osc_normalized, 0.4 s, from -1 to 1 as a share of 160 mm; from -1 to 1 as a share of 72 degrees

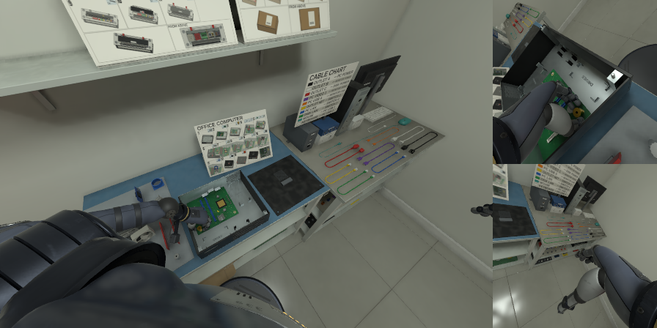R 409 -410 434, 0 0 -100, 100 0 0, 96, tips 15 -12 123, 21 106 124, 4 106 125, -13 107 122, -28 104 102. L 286 319 41, -12 16 -98, -61 77 20, 24, tips 15 -28 124, 24 -66 125, 6 -66 125, -10 -41 64, -21 -39 60. Base. Camera 122 28 787, 60 24 -76, 37 -93 0

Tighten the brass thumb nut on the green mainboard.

[0.000, 0.000, 0.000, 0.000, 0.000, 0.000, -1.00, 0.000, 0.000, 0.000, 0.000, 0.000, 0.000, 0.000, 0.000, 0.000, 0.000, 0.000, 0.000, 0.000, 0.000, 0.000, -0.003, 0.006, 0.000, 0.004, 0.009, 0.000, 0.70, -0.001, -0.026, 0.000, 0.000, 0.031, 0.000, 0.000, 0.028, 0.000, 0.002, 0.006, 0.004, 0.000, 0.000, 0.000, 0.000, 0.000, 0.000]
